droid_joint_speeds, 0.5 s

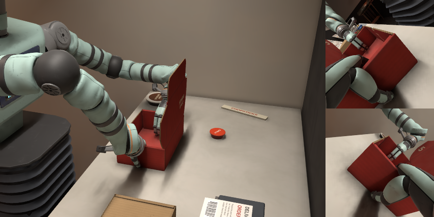R joints 113 25 -132 94 64 18 26, 439 55 814, 1 17 -99, 2 99 17, 7, tips 12 30 104, 18 49 104, 3 50 104. L joints 29 53 -16 94 126 -102 -40, 443 270 814, 0 -6 -100, 7 100 -6, 43, tips 12 -11 104, 18 -66 105, 3 -67 105. Torso joints 215. Base. Camera 783 -838 1467, -26 86 -44, 96 29 0

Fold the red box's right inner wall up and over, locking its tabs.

[0.03, 0.10, 0.05, 0.08, 0.00, 0.00, -0.03, 1.00, 0.000, 0.000, 0.000, 0.000, 0.000, 0.000, 0.000, 0.000, 0.000, -0.01, 0.03, 0.01, 0.05, 0.00, 0.01, 0.02, 0.48, 0.000, 0.000, 0.000, 0.000, 0.000, 0.000, 0.000, 0.000, 0.000, 0.001, 0.000, 0.000, 0.000]
